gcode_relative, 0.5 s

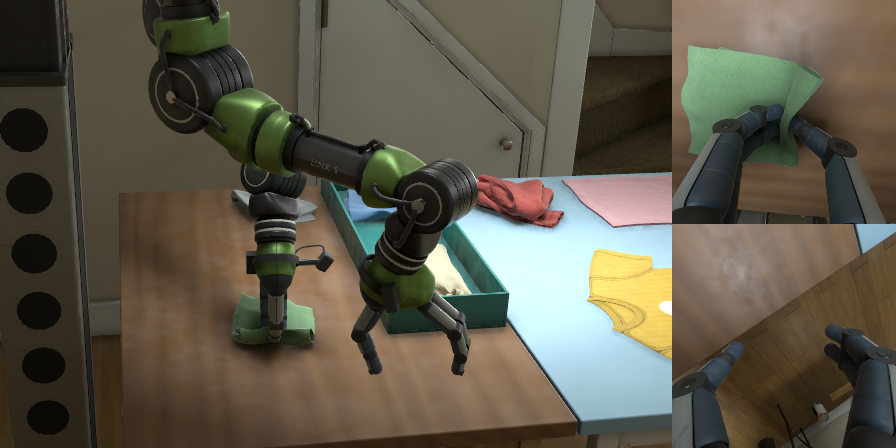R 361 -452 121, 27 0 -96, 87 -42 25, 90, tips 0 -54 146, 12 53 147, -12 53 146. L 222 -170 19, 1 7 -100, -8 -99 -7, 3, tips 0 10 146, 12 -9 147, -12 -10 146. Base. Camera 34 -1543 788, 18 90 -39, 98 -18 4

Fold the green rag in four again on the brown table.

T1 G91 G1 X0.0 Y0.0 Z0.0 A0.0 B0.0 C0.0 S90.0
T2 G91 G1 X1.2 Y3.1 Z17.3 A-0.6 B-0.8 C0.0 S0.0
T2 M100 (thumb) 0.0 -10.4 -4.7
T2 M100 (index) 0.0 7.5 -2.8
T2 M100 (middle) 0.0 8.1 -3.0
